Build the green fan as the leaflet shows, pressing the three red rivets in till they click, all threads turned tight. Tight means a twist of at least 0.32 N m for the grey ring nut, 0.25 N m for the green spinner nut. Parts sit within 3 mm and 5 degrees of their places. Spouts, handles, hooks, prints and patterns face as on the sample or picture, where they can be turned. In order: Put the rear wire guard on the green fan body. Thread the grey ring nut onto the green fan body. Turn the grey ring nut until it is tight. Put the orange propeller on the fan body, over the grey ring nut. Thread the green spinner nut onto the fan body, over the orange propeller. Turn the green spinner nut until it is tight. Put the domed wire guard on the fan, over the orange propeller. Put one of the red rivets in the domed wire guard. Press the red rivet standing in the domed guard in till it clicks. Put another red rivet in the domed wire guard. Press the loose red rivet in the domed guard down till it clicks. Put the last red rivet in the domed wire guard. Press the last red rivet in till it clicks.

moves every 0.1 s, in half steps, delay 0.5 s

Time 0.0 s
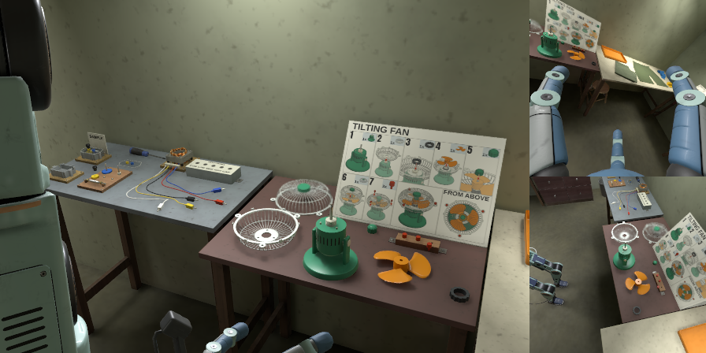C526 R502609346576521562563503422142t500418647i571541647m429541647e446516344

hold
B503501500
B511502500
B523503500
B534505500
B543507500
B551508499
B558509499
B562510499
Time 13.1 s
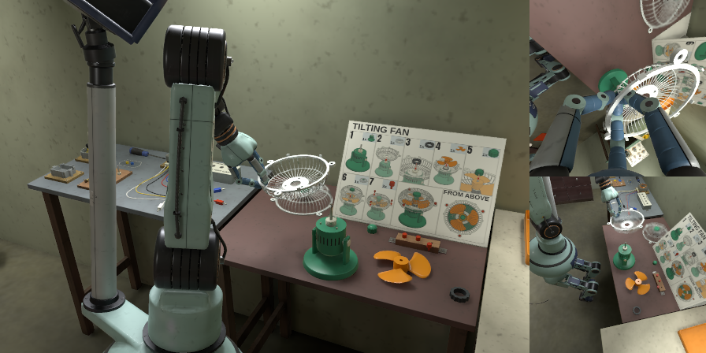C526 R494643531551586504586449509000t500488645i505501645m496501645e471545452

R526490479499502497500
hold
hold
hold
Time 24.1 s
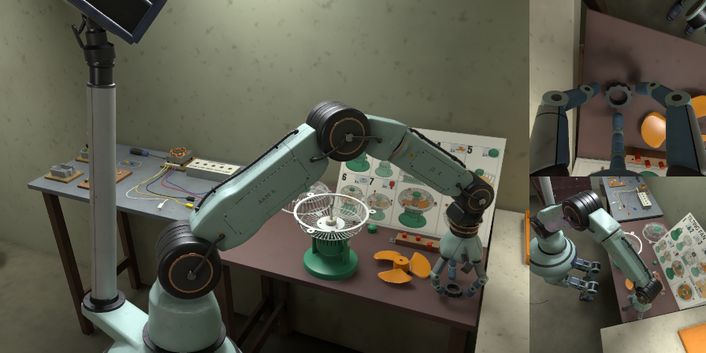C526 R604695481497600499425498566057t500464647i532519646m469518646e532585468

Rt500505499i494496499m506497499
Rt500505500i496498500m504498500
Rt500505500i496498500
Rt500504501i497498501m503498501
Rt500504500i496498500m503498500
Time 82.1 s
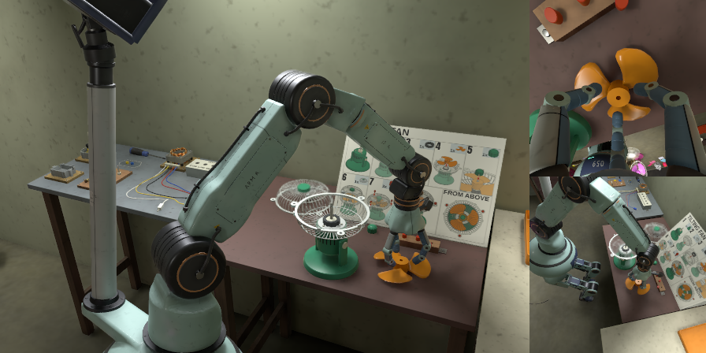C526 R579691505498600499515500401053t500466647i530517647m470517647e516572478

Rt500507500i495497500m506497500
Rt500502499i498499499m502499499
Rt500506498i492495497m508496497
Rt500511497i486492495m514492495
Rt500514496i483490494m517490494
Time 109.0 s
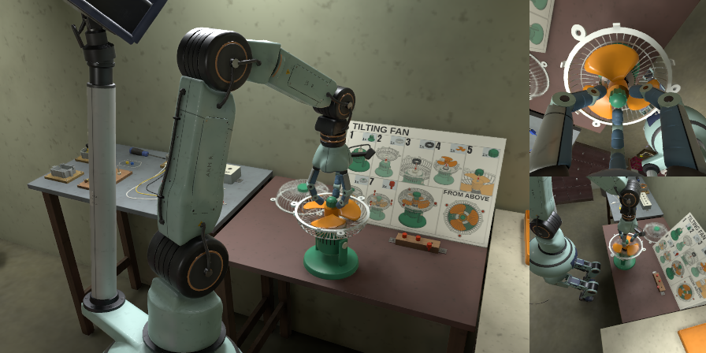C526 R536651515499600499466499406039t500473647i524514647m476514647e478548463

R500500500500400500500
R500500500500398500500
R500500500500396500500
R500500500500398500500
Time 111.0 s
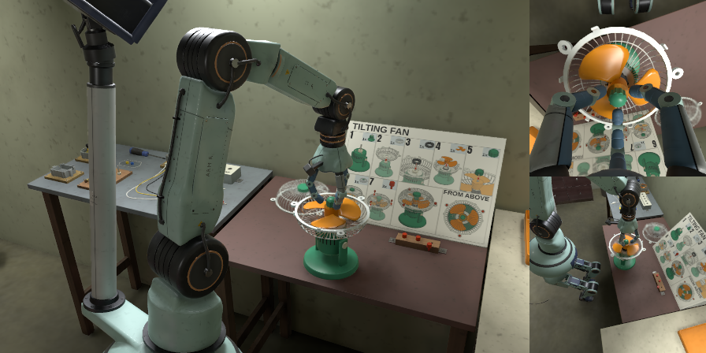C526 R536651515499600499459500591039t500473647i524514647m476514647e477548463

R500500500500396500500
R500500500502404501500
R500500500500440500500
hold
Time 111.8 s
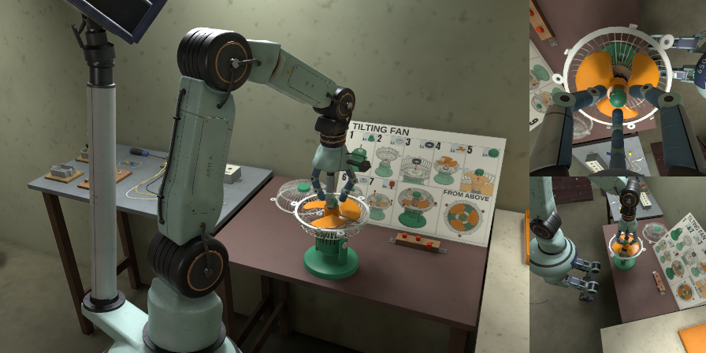C526 R536651515498600499405498470039t500473647i524514647m476514647e478548463

hold
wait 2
R500502500
hold
hold
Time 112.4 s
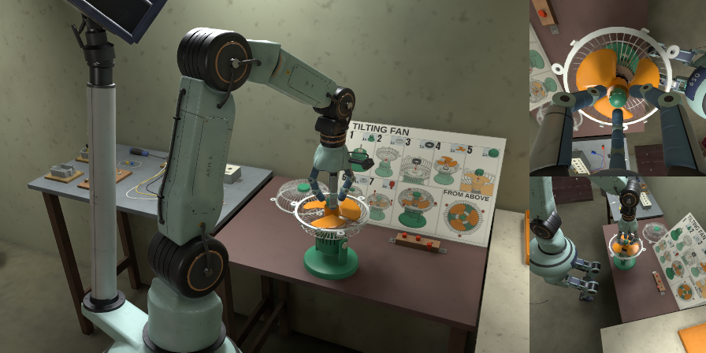C526 R536651515498600499411498454039t500473647i524514647m476514647e478548463

hold
Rt500506500i491495500m509495500
hold
Rt500506500i495497500m505498500
Rt500506500i496498500m501499500
Rt500503499i495497498m505497498
Rt500506497i491495495m510495495
Ri491494495m510494495
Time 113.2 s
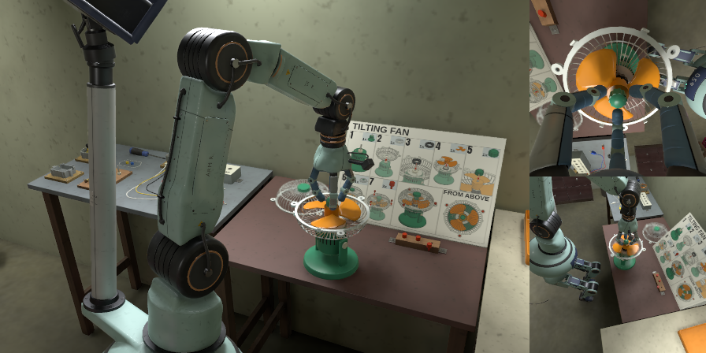C526 R536651515498600499411498454036t500474647i523513647m477513647e478548463

Ri491495495m509495495
R500498500500524500500m509496496
R500498500500564500500
R500498500500592500500t500506497m509495496
R500498500500602500500i490496495m509494495
R500498500500602500500t500507497i488495495m510493495
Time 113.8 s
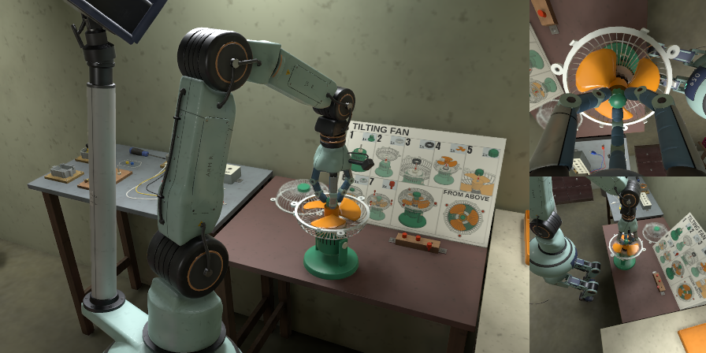C526 R536651515498600499411498454023t500480646i517510647m483509646e478548463

R500498500500602500500t500508496i487495494m511492494
R500498500500602500500
R500498500500604500500
R500498500500602500500
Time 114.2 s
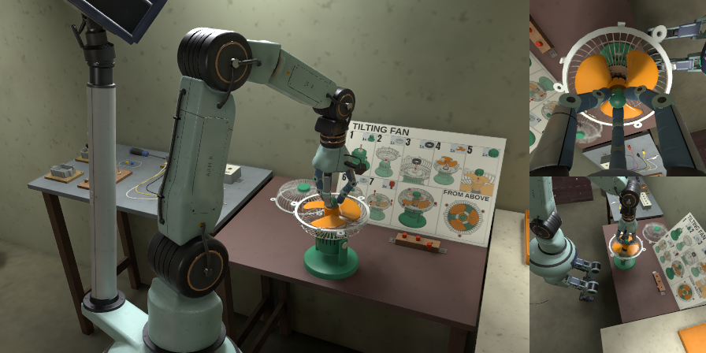C526 R536651515498600499401498485023t500480646i517509646m483510646e478548463

R500498500500602500500
R500498500500604500500
R500498500500602500500
R500498500500602500500
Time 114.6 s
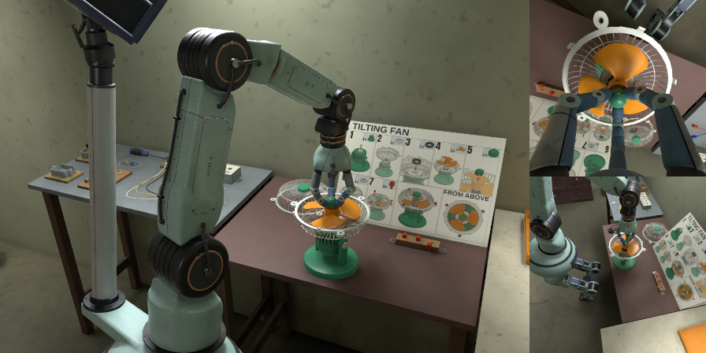C526 R536651515498600499425499566023t500481646i517509646m484510646e478548463

R500498500500602500500
R500498500500602500500
R500498500500602500500
R500498500500604500500
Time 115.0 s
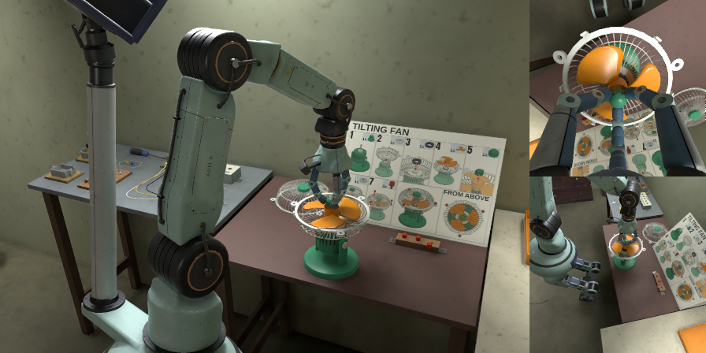C526 R536651515498600499494501600023t500481646i517509646m484510646e478548463

R500496500500602500500
R500496500500602500500
R500498500500602500500
R500498500500602500500t500508497i486496494
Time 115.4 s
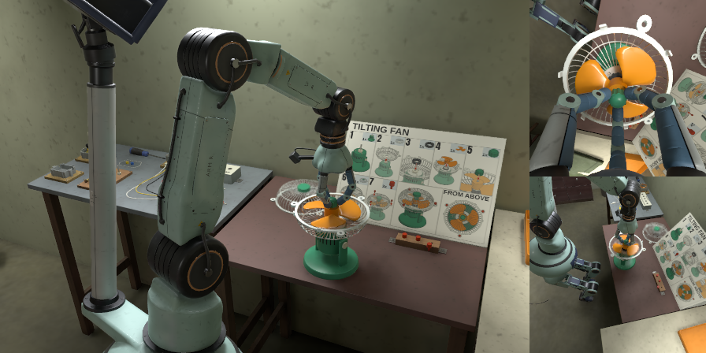C526 R536651515498600499565502576023t500481646i517509646m484510646e478548463

R500496500500602500500
R500496500500602500500
R500498500500602500500
R500498500500602500500
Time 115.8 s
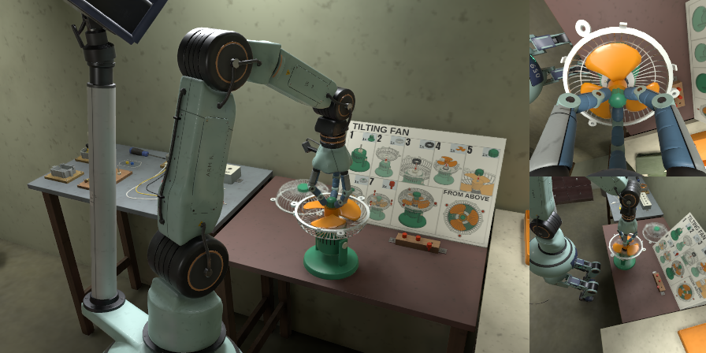C526 R536651515498600499600502507023t500480646i517509646m483510646e478548463

R500496500500604500500
R500496500500604500500
R500496500500602500500
R500496500498602499500
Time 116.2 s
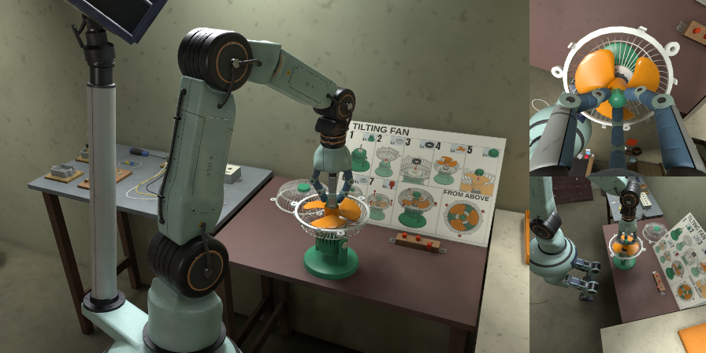C526 R536651515498600499575501434023t500480646i516509646m483509646e478548463

R500498500498602499500
R500498500500580500500
R500496500500538500500
hold
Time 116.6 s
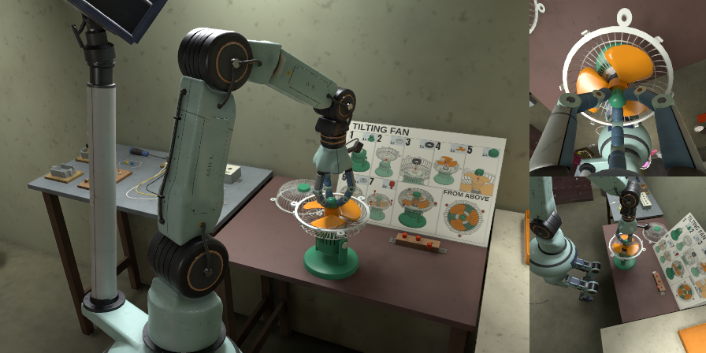C526 R536651515498600499508499400023t500481646i516510646m483509646e478548463

hold
hold
hold
R500494500
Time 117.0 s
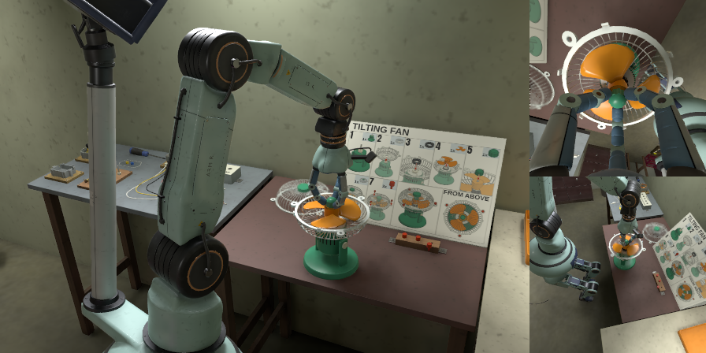C526 R536651515498600499441498419022t500481646i516510646m483510646e478548463

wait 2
Rt500506498i490496496m509494496
Rt500502500i497499499m503498499
Rt500499500i501501500m499501500
Rt500497500i503502500m497501500
R500496500t500495499i504502499m496502499
Rt500493499i506503499m494503499
Rt500495500m496503500
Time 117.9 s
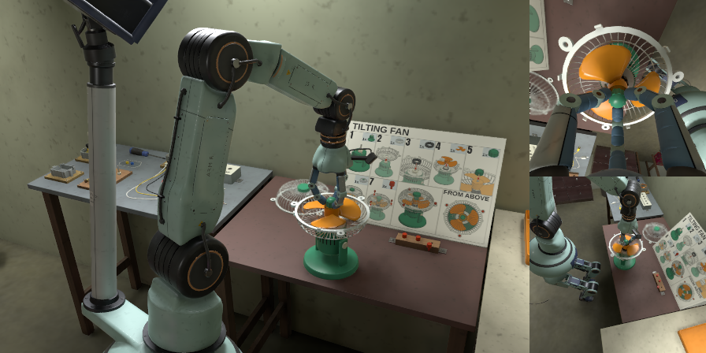C526 R536651515498600499438498422023t500481646i517510647m483510647e478548463

Ri503502500
R500502500500494500500
R499502502500456500500
R499500502500418500500
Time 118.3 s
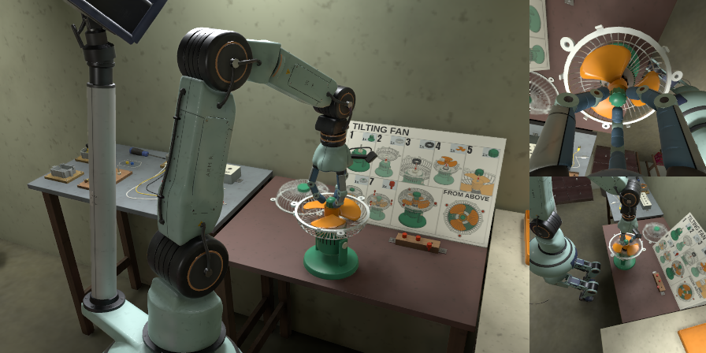C526 R536650515498600499438498422031t500477646i520512646m480511646e478548463

R500500500500402500500
R498500499500398500500
R498500499500398500500
R500500500502398501500
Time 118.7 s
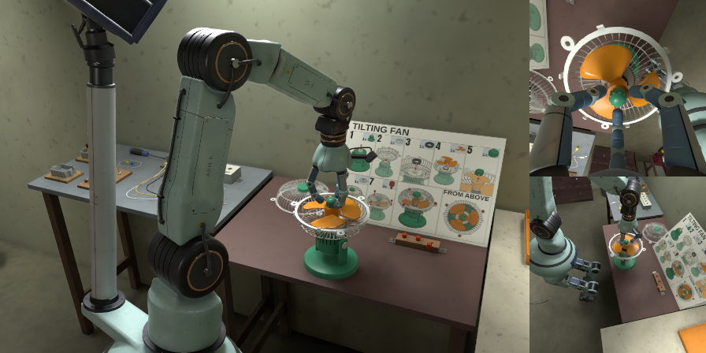C526 R536650515498600499443498418039t500473646i524514646m476514647e478548463

R502500501502398501500
R500500500500398500500
R500500500500398500500
R500500500500396500500
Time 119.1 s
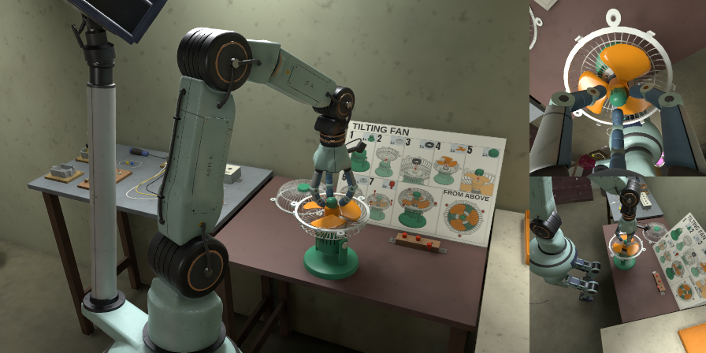C526 R535650515499600499513499401039t500473646i524514646m476514647e478548463

R500500500500398500500
R500500500500396500500
R500500500500396500500
R500500500500400500500
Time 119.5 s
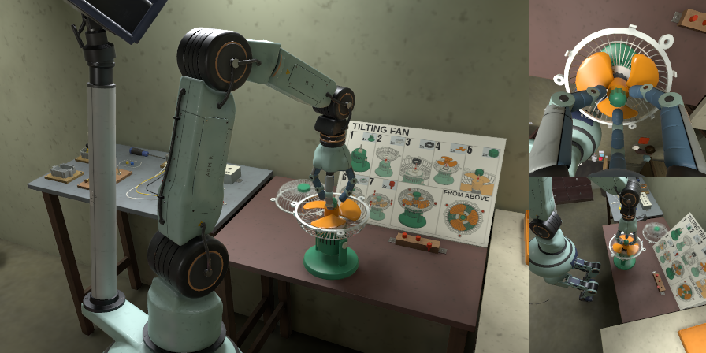C526 R535650515498600499579501439039t500473646i524514646m476514647e478548463

R500500500500400500500
R500500500500398500500
R500500500500398500500
R500500500500398500500
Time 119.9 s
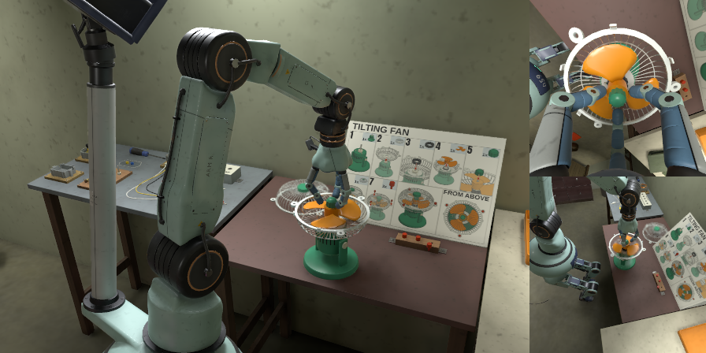C526 R536650515499600499599502514039t500473646i524514646m476514647e478548463

R500500500500398500500
R500500500500398500500
R500500500498396499500
R500500500498398499500
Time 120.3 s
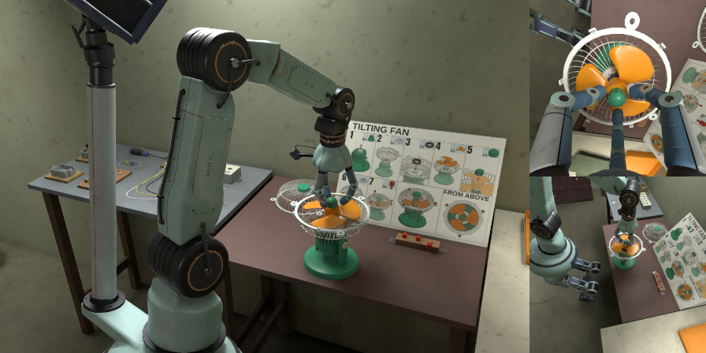C526 R536650515499600499561501579039t500473646i524514646m476514647e477548463

R500500500500398500500
R500500500500396500500
R500500500500398500500
R500500500500400500500
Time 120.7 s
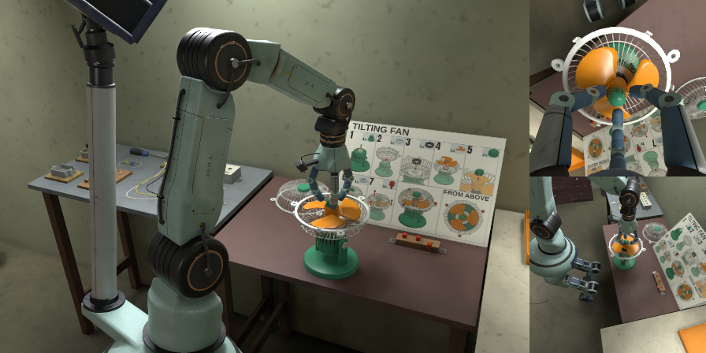C526 R536651515498600499487500599039t500473646i524514646m476514647e478548463

R500500500500398500500
R500500500500398500500
R500500500500398500500
R500500500500404500500
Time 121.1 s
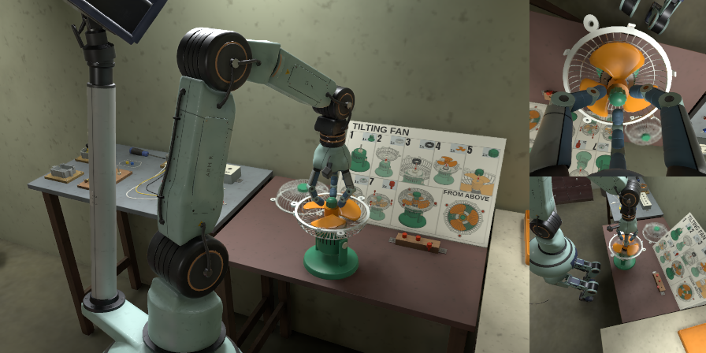C526 R536651515499600499421500562039t500473646i524514646m476514647e478548463

R500500500500440500500
hold
R500500500500498500500
hold
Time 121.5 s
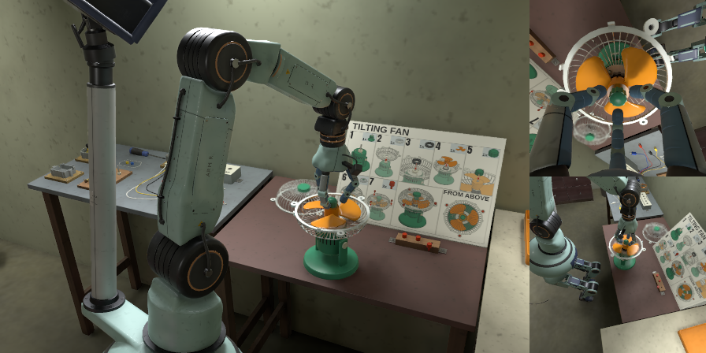C526 R536651515498600499401498489039t500473646i524514646m476514647e478548463

Rt500505500i496497500m504497500
R500502500t500510500i492495500
R501504498t500507500m504497500
Rt500504500i496498500m505498500
